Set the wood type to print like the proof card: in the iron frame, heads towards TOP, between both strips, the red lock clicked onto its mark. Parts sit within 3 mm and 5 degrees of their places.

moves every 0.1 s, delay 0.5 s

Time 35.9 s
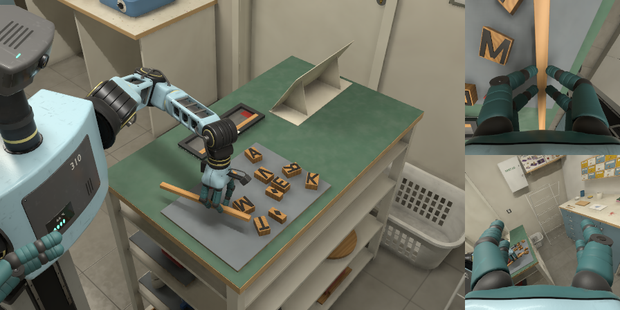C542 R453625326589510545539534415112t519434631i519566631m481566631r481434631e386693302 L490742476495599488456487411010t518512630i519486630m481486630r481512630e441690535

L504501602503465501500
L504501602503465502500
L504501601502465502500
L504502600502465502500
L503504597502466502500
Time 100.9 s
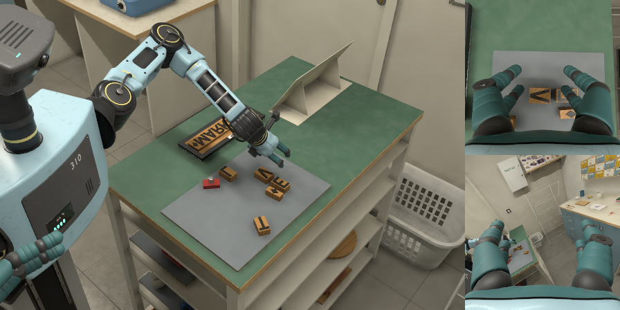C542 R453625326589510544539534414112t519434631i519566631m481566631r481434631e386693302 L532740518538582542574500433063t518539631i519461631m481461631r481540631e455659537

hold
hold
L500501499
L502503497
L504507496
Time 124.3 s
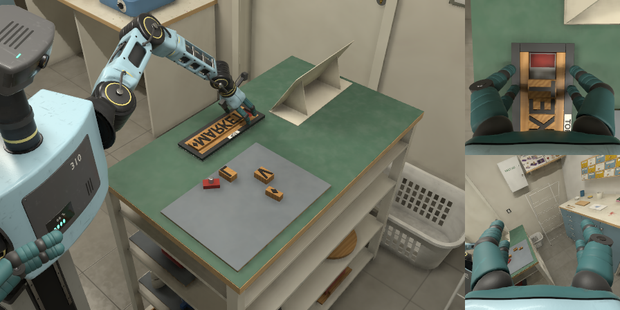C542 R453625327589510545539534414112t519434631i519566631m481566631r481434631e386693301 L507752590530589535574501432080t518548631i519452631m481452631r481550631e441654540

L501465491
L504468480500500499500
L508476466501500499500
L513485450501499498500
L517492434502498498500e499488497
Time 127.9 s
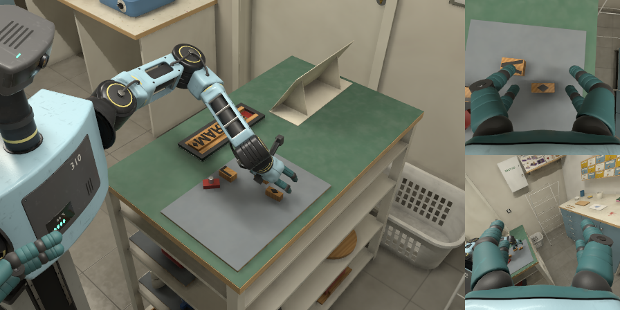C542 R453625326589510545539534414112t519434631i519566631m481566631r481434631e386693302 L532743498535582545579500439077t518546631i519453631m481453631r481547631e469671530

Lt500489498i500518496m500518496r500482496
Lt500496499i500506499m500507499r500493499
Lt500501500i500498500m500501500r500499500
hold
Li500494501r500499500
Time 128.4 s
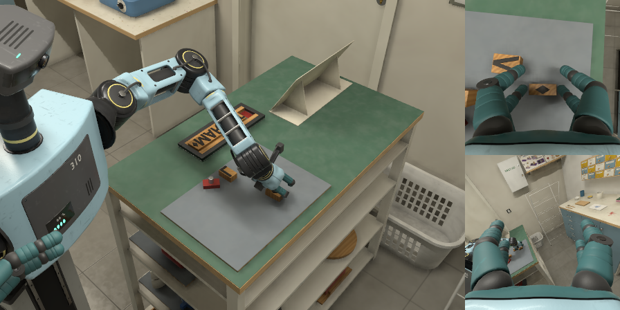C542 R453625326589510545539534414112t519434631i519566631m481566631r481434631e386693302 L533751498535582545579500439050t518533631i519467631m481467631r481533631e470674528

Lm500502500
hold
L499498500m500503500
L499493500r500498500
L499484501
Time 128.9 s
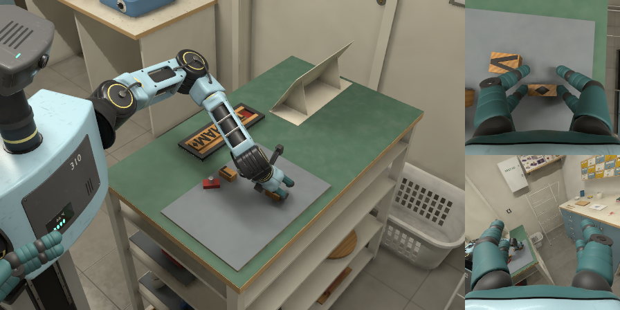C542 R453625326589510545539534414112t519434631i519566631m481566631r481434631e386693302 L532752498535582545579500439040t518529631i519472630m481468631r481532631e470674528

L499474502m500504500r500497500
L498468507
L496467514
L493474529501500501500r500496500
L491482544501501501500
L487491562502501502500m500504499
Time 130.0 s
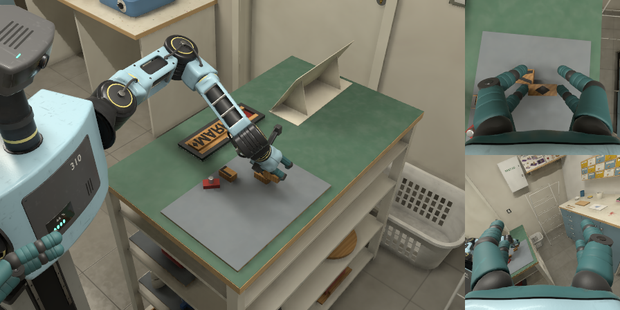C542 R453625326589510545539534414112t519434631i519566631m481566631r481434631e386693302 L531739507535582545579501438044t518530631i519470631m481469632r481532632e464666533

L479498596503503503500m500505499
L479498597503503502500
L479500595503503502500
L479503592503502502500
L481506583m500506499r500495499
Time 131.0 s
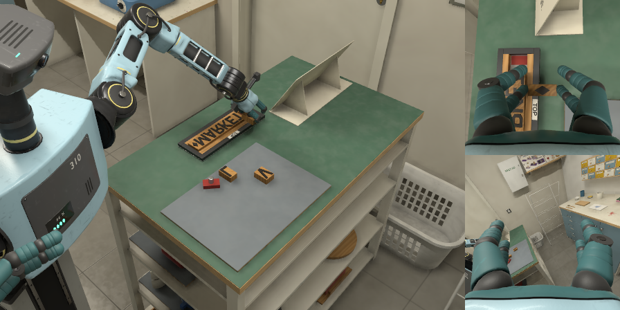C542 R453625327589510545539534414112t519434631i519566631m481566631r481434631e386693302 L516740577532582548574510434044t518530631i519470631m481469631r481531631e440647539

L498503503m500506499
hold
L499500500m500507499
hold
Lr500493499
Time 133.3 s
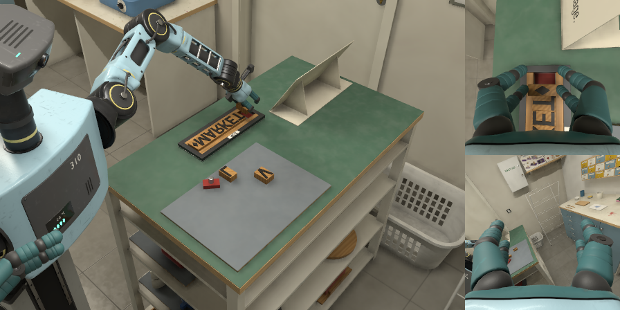C542 R453625327589510545539534414112t519434631i519566631m481566631r481434631e386693302 L513745595531582549573512433044t518530631i519470631m481469631r481531631e445650539

L500501498499500499500
L499501500498500498500m500509499
L497504501495500495500r500492499
L496505502494500493500
L495505502494500493500m500510499
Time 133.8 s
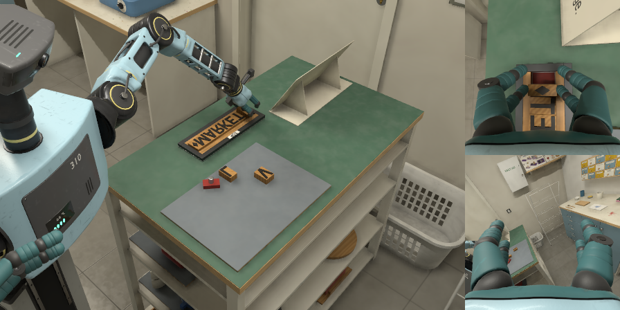C542 R453625327589510545539534414112t519434631i519566631m481566631r481434631e386693302 L513749595532582547572511432044t518530631i519470631m481469631r481531631e447653539

L495503501495500494500
L495502499m500510499
L495501498
hold
hold
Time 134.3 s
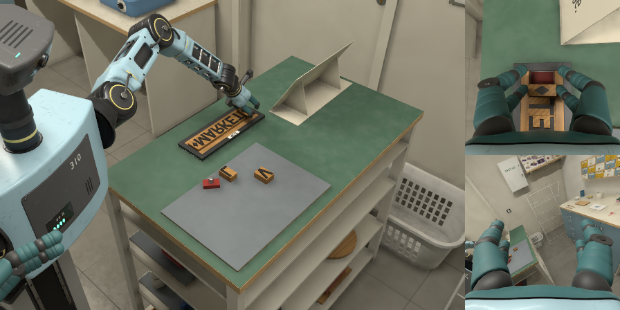C542 R453625327589510545539534414112t519434631i519566631m481566631r481434631e386693302 L513751595535583544573506431044t518530631i519470631m481468631r481530631e447653539

Lm500510498
hold
hold
Lt500509500i500491500m500500499r500501499
L499500499m500498499r500502499
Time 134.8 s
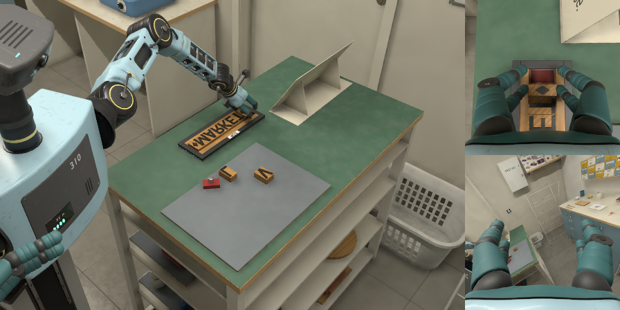C542 R453625326589510545539534414112t519434631i519566631m481566631r481434631e386693302 L512752595539583541573499431044t518530631i519470631m481469632r481531632e446653539

Lm500496499r500503499
Lm500495500r500503499
Lm500494500r500504500
Lm500493500r500505500
Lm500493500
hold
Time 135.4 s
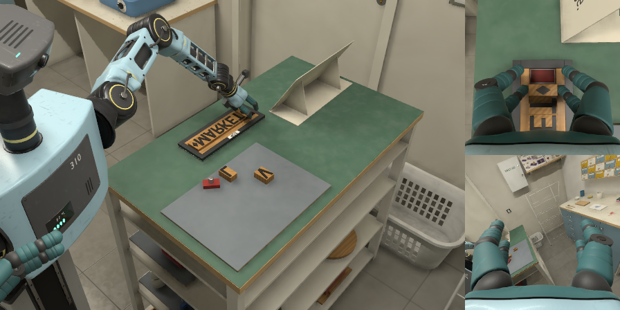C542 R453625327589510545539534414112t519434631i519566631m481566631r481434631e386693302 L511752595539583540573499431058t518537631i519463631m481469631r481534631e446653539

Lm500496501
hold
L499498500
L499496500
L499489500m500501500
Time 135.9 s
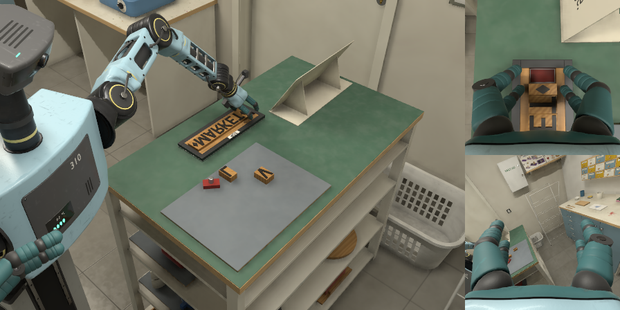C542 R453625327589510545539534414112t519434631i519566631m481566631r481434631e386693302 L511752595539583540573499431062t518539631i519461631m481461630r481539631e446653539

L499479499m500502500e486490501
L498469496500499500500
L496463492500498500500
L492466482500495500500
L489474469500491500500
L485483453500486500500e478479496
L481491439500482500500
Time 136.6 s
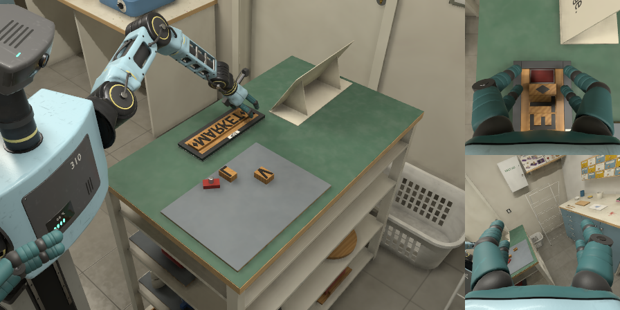C542 R453624327589510545539534414112t519434631i519566631m481566631r481434631e386693302 L511749595539583540573499431062t518539631i519461631m481459631r481539631e445652539

L478495428500479499500
L475497422501477499500
L474498418501476499500
L474499416501475500500
L473500415500475500500
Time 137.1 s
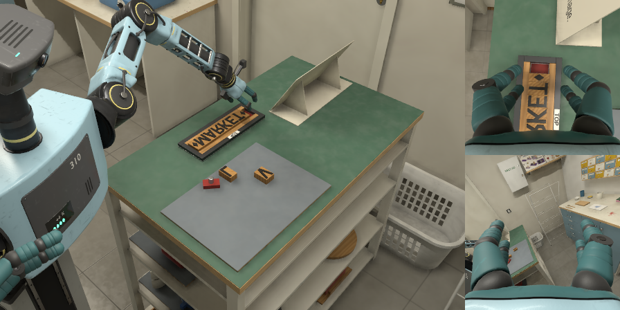C542 R453625327589510544539534414112t519434631i519566631m481566631r481434631e386693302 L508738587535583543578500437062t518539631i519461631m481460631r481539631e437642538

L473500414500475500500e519520505
L472501415500475501500
L473503417500475501500
L474506423500477501500
L477509432501480501500
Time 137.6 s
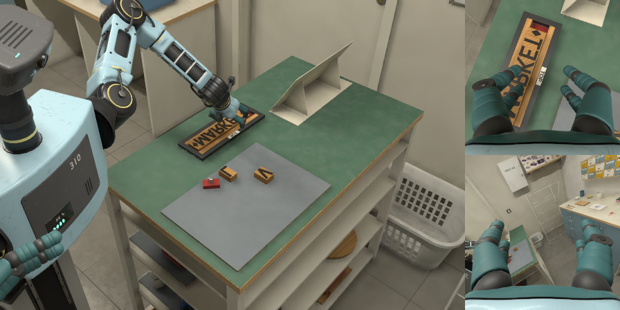C542 R453625327589510544539534414112t519434631i519566631m481566631r481434631e386693302 L499737558522582553593499463062t518539631i519461631m481460631r481539631e431640538

L481511446501484501500
L486511461500488501500
L491510475500492501500
L494507486
hold
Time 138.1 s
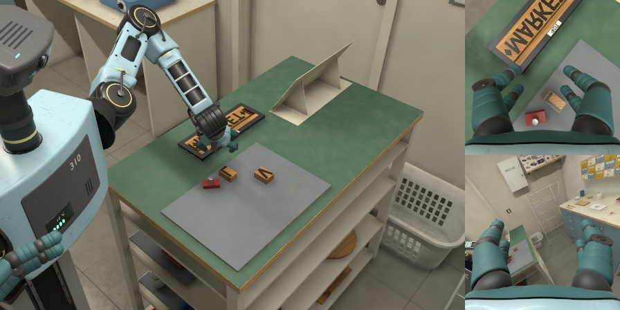C542 R453625326589510545539534414112t519434631i519566631m481566631r481434631e386693302 L489738526504582557600499494062t518539631i519461631m481460631r481539631e442649539

L498502498
hold
hold
hold
hold
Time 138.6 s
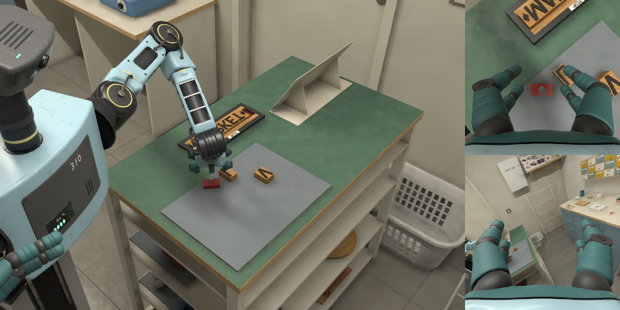C542 R453625326589510545539534414112t519434631i519566631m481566631r481434631e386693302 L484741511495582557599499510062t518539631i519461631m481460631r481539631e454659537

hold
hold
L499500501
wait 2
L499501500t500488500i500512500m500512499r500488500
Lm500512499
L499503500t500488500i500512500m500512500r500488500
L500506500t500495500i500511500m500511500r500489500
L500509500t500495500i500505500m500504500r500495500
L499512501t500495500i500505500m500505500r500495500
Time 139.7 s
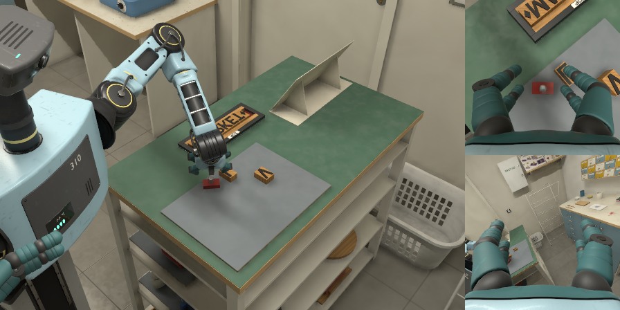C542 R453625326589510545539534414112t519434631i519566631m481566631r481434631e386693302 L484742511494582557599500511062t518539631i519461631m481460631r481539631e455659537

L499514501t500497499i500504499m500505499r500496499
L499515501t500490497i500517495m500518495r500483495
L499513500t500497500i500506499m500505499r500495499
L499511500t500491498i500514496m500513496r500487496
L499507500t500504502i500492503m500493503r500508503
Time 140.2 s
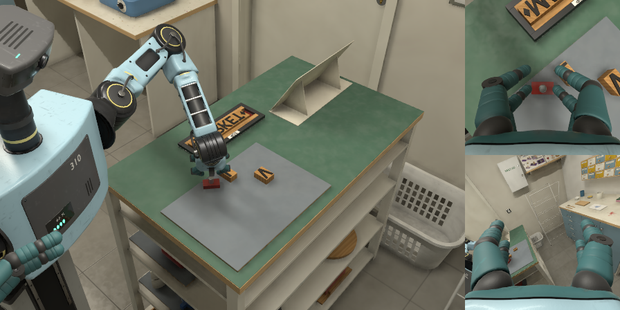C542 R453625326589510545539534414112t519434631i519566631m481566631r481434631e386693302 L484744510494582557599500511033t518525631i519476631m481475631r481524631e455660537

L499505500m500492503r500509503
Li500490503m500490503r500510503
L499501501m500495501r500505501
Lm500499500r500501500
Lr500499500
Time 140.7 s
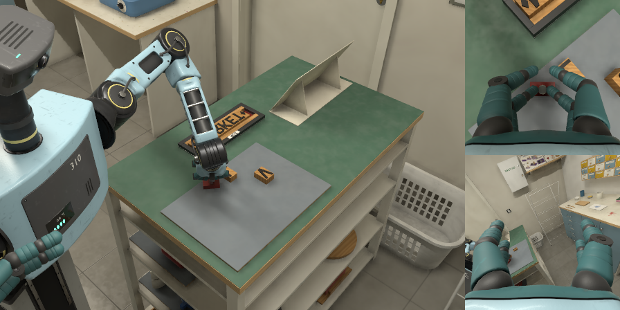C542 R453625326589510545539534414112t519434631i519566631m481566631r481434631e386693302 L484749510494582557599500511014t518517630i519487629m481485629r481515629e458663536

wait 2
Lm500510499r500491500
Lm500515496r500485496
Lm500515496r500484495
Lm500515494r500484494
Lm500515493r500485493
Lr500485493
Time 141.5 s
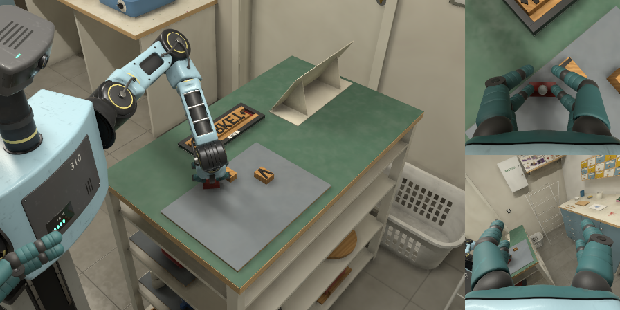C542 R453625326589510545539534414112t519434631i519566631m481566631r481434631e386693302 L484750511494582557599500511026t518521631i519479631m481478631r481522631e458663536

hold
hold
hold
L499497500
L499493500
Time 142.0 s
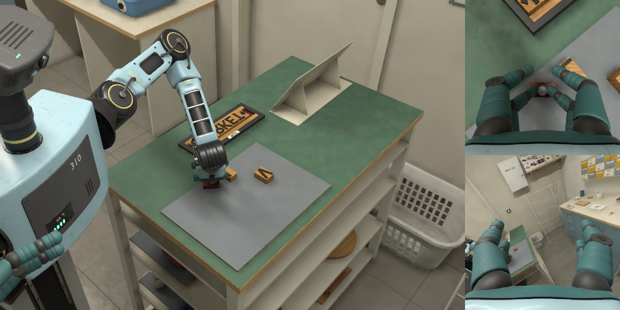C542 R453625326589510545539534414112t519434631i519566631m481566631r481434631e386693302 L484750511494582557599500511026t518521631i519479631m481487630r481514630e458663536

L499483500
L499474502500501500500
L501468506500502500500
L503467513500504501500
L508473526500507501500
L513482541500510502500e466477507
L520491557500515502500
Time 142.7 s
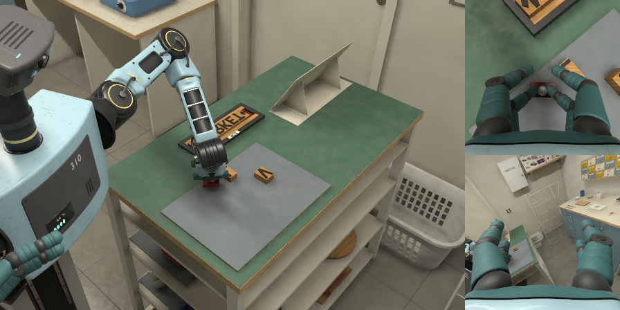C542 R453625326589510545539534414112t519434631i519566631m481566631r481434631e386693302 L484748511494582557599500511026t518521631i519479631m481487630r481514630e457662536

L524496571500519502500
L527498581501522502500
L529498587501524502500
L530498589501525502500
L530498590501525502500e484487498
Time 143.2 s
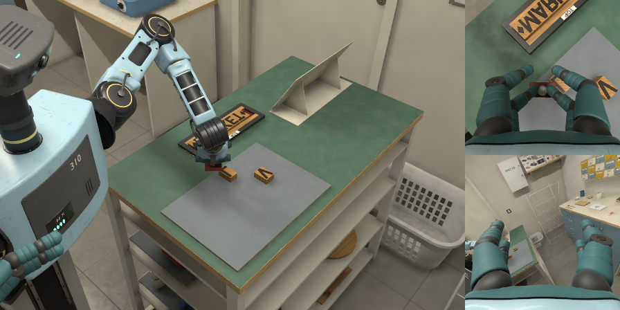C542 R453625326589510545539534414112t519434631i519566631m481566631r481434631e386693302 L487737519497582557600501503026t518521631i519479631m481487630r481514630e449654539

L530497591502525501500e491494499
L529498590502525501500
L528499589502525501500
L528502585502524501500
L525505576502522500500
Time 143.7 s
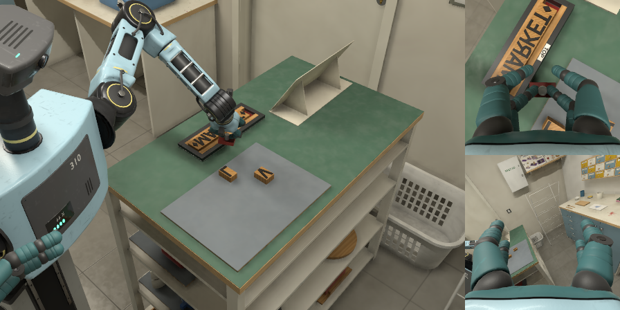C542 R453625326589510545539534414112t519434631i519566631m481566631r481434631e386693302 L498737549510582556597505474026t518521631i519479631m481487630r481514630e437645539

L522508565503519500500
L516509549503514499500
L511508534503510499500
L506506520
L503504510
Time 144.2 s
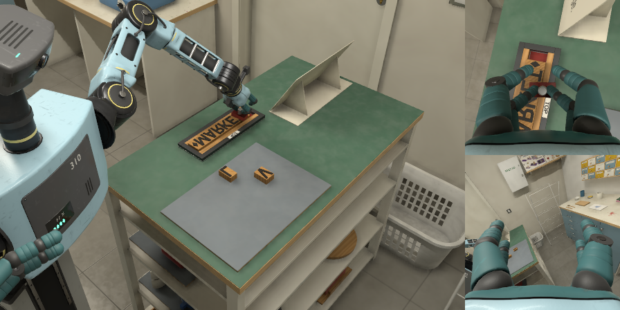C542 R453624327589510545539534414112t519434631i519566631m481566631r481434631e386693302 L510738583524583551583509446026t518521631i519479631m481487630r481514630e438645539

hold
hold
L499500500500500500500
hold
hold
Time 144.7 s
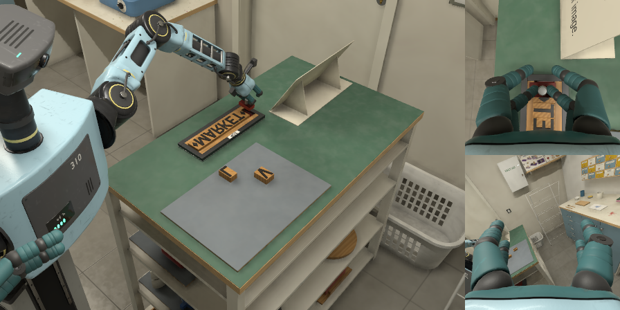C542 R453624327589510545539534414112t519434631i519566631m481566631r481434631e386693302 L516742599533582548574510433026t518521631i519479631m481487630r481514630e445652539

hold
L499501499
L499503499500499501500
L500507499
L500510499499499502500
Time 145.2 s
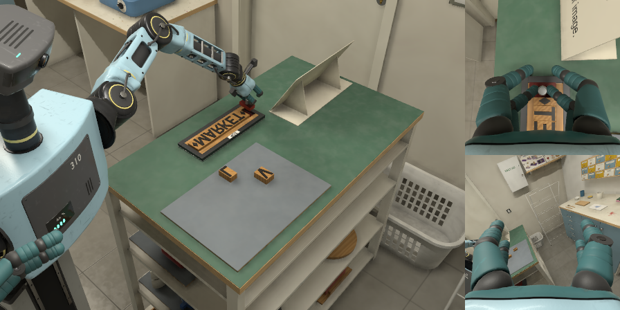C542 R453625327589510545539534414112t519434631i519566631m481566631r481434631e386693302 L516742600533581548573510433026t518521631i519479631m481487630r481514630e446653539

L499511498
L498509498
L497505497
L496502497
L497501497
L497501498
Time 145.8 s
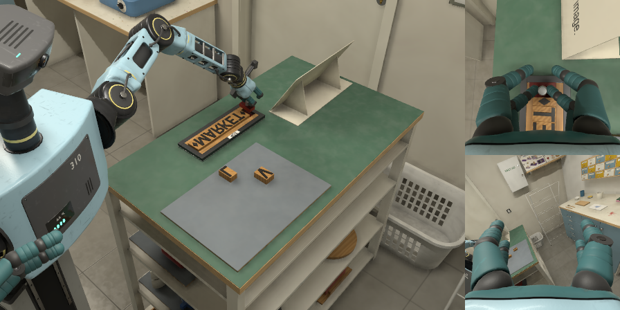C542 R453625327589510545539534414112t519434631i519566631m481566631r481434631e386693302 L516744600532582548574511433026t518521631i519479631m481487630r481514630e448654539

L499502498
L500503498
L500502497
L500501497
L499502498498500498500
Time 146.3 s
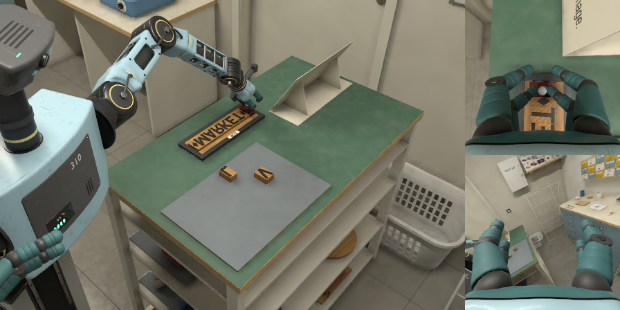C542 R453625327589510545539534414112t519434631i519566631m481566631r481434631e386693302 L516747599531582547574511433026t518521631i519479631m481487630r481514630e449655539

L498503499496500496500
L497504501494500494500
L497504501494500493500
L497504501
L498504501
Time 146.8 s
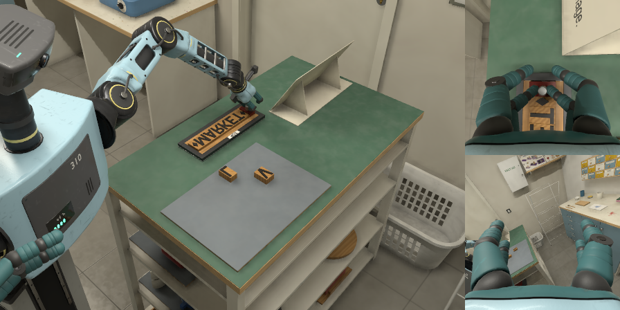C542 R453625327589510545539534414112t519434631i519566631m481566631r481434631e386693302 L516748599531582548574511433026t518521631i519479631m481487630r481514630e449655539

L499507500
L499509500
L499509500
L499509500
L499510500
